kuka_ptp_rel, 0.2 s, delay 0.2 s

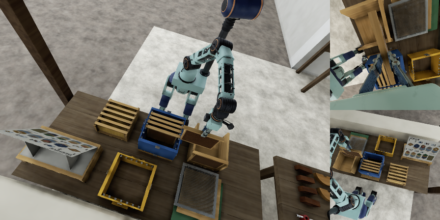R joints -36 31 -25 74 13 77 101, 552 194 404, 0 1 -100, 100 1 0, 21. Torso joints 361. Base. Camera 1042 -30 1228, -55 -4 -83, -29 95 15

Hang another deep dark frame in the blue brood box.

PTP_REL {A1 4.19, A2 -0.91, A3 -0.75, A4 1.56, A5 0.01, A6 -0.52, A7 -5.18}
GRIP(0.0)
